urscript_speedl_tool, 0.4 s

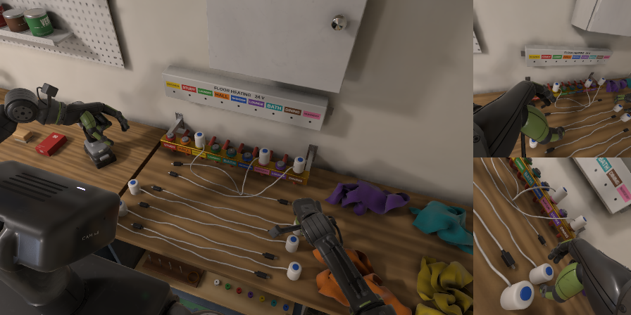R 208 822 524, 15 98 17, -7 -16 99, 52, tips 15 13 124, 24 80 126, 6 80 126, -10 40 66, -22 39 60. L -322 575 643, 67 70 -24, -34 -1 -94, 51, tips 15 -14 125, 24 -80 125, 6 -80 125, -10 -40 66, -22 -39 59. Base. Camera 875, 1 72 70, 100 -1 0

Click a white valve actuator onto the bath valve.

speedl(in_tool([0.008, -0.006, 0.046, 0.00, 0.00, 0.00]), a=5) # right
rq_move(153) # right
set_thumb([0.000, 0.016, 0.000]) # right
set_index([0.001, -0.020, 0.000]) # right
set_middle([0.000, -0.021, 0.000]) # right
set_ring([0.000, 0.000, 0.000]) # right
set_little([0.000, 0.000, 0.000]) # right
speedl(in_tool([0.000, 0.000, 0.000, 0.00, 0.00, 0.00]), a=5) # left
rq_move(118) # left
set_thumb([0.000, 0.000, 0.000]) # left
set_index([0.000, 0.000, 0.000]) # left
set_middle([0.000, 0.000, 0.000]) # left
set_ring([0.000, 0.000, 0.000]) # left
set_little([0.000, 0.000, 0.000]) # left
set_base([0.000, 0.000, 0.000])
